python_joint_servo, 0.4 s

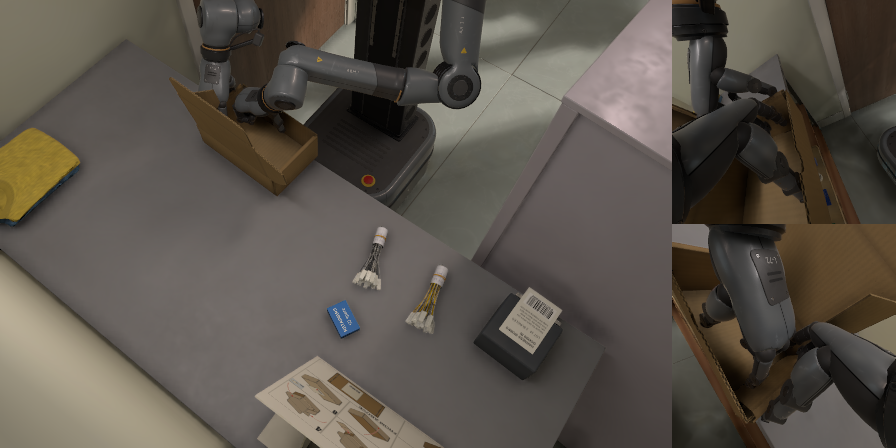R joints 16 38 -43 120 21 -75 32, 492 -93 65, -8 -6 -99, 90 41 -10, 64, tips 16 -9 122, 28 99 126, 6 44 75, -13 40 67. L joints 26 30 -48 110 55 -66 -20, 454 -28 43, -5 -2 -100, -18 98 -1, 67, tips 17 13 122, 28 -97 125, 6 -44 75, -13 -40 67. Torso joints 650. Base. Camera 1023 600 1146, -37 -26 -89, -59 81 1
right.servo_j([0.276, 0.656, -0.751, 2.094, 0.373, -1.310, 0.564])
right.gripper.move(0.064)
right.move_thumb(0.016, -0.009, 0.122)
right.move_index(0.028, 0.099, 0.126)
right.move_middle(0.006, 0.044, 0.075)
right.move_ring(-0.013, 0.040, 0.067)
left.servo_j([0.455, 0.532, -0.845, 1.918, 0.964, -1.151, -0.347])
left.gripper.move(0.067)
left.move_thumb(0.017, 0.013, 0.122)
left.move_index(0.028, -0.097, 0.125)
left.move_middle(0.006, -0.044, 0.075)
left.move_ring(-0.013, -0.040, 0.067)
torso.move(0.650)
base.move(0.000, 0.000, 0.000)

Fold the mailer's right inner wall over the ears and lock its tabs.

right.servo_j([0.287, 0.644, -0.757, 2.091, 0.370, -1.324, 0.575])
right.gripper.move(0.065)
right.move_thumb(0.022, -0.008, 0.122)
right.move_index(0.029, 0.104, 0.124)
left.servo_j([0.476, 0.495, -0.870, 1.897, 0.935, -1.153, -0.317])
left.gripper.move(0.069)
left.move_index(0.028, -0.102, 0.124)
